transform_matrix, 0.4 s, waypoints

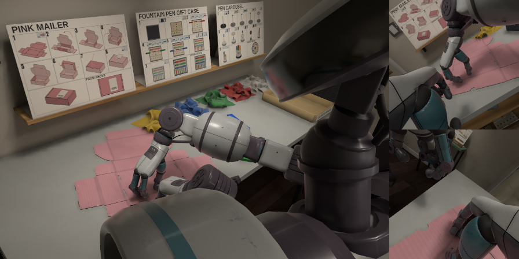R 696 -21 23, 1 -2 -100, -36 93 -2, 31, tips 20 31 154, 29 80 154, 6 83 154. L 521 -23 84, 10 3 -99, -94 -32 -11, 28, tips 25 -25 133, 25 -92 135, 8 -54 93. Base. Camera -42 268 763, 73 -43 -52, -45 -89 10
right matrix: -0.933 -0.361 0.013 0.696 -0.361 0.932 -0.021 -0.021 -0.004 -0.025 -1.000 0.023; gripper: 0.031; thumb: 0.020 0.031 0.154; index: 0.029 0.080 0.154; middle: 0.006 0.083 0.154
left matrix: 0.324 -0.941 0.101 0.521 -0.946 -0.322 0.032 -0.023 0.003 -0.106 -0.994 0.084; gripper: 0.028; thumb: 0.025 -0.025 0.133; index: 0.025 -0.092 0.135; middle: 0.008 -0.054 0.093
base: 0.000 0.000 0.000

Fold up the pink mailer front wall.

right matrix: -0.948 -0.318 0.010 0.707 -0.319 0.948 -0.021 -0.031 -0.002 -0.023 -1.000 0.048; gripper: 0.108; thumb: 0.022 -0.007 0.153; index: 0.030 0.123 0.154; middle: 0.006 0.121 0.154
left matrix: 0.324 -0.941 0.101 0.521 -0.946 -0.322 0.032 -0.023 0.003 -0.105 -0.994 0.084; middle: 0.008 -0.054 0.094
